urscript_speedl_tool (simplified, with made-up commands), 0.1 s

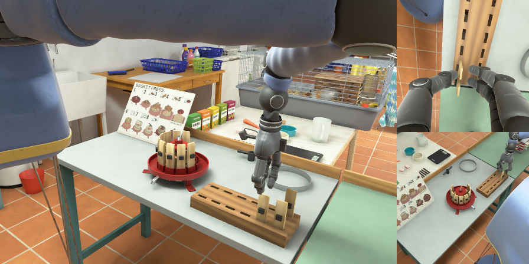R 209 450 807, 2 100 5, 52 -5 85, 21, tips 0 -23 176, 15 21 178, -15 21 178. Base. Camera 1415, 1 34 94, 100 -4 0

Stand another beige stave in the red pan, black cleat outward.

speedl(in_tool([-0.018, -0.008, 0.021, 0.00, -0.05, 0.13]), a=5)
rq_move(219)
set_thumb([0.000, 0.000, 0.000])
set_index([0.000, 0.000, 0.000])
set_middle([0.000, 0.000, 0.000])
set_base([0.000, 0.000, 0.00])
